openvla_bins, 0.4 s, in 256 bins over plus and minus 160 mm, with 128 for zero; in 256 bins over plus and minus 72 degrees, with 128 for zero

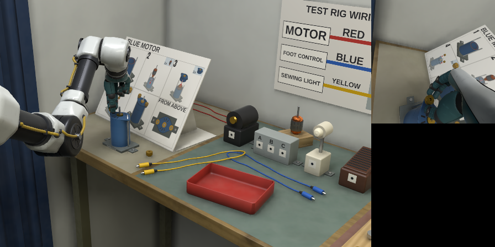R -222 -51 1441, -2 93 37, -14 -37 92, 20, tips 14 29 125, 24 63 126, 6 63 125, -10 42 56, -22 41 51. Base. Camera 1477, 2 -93 -38

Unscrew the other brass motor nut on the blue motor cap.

127 128 129 126 207 160 61 129 130 128 128 129 128 128 128 128 128 127 131 127 128 130 128 128 128
